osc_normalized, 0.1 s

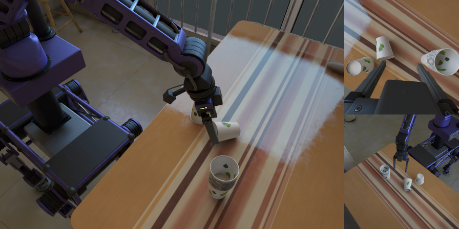R 636 182 147, 26 17 -95, 57 -82 1, 80. Camera 820 -235 732, -40 50 -77, 78 62 0

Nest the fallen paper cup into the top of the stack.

[-0.055, 0.078, -0.086, -0.004, 0.010, 0.120, -1.00]
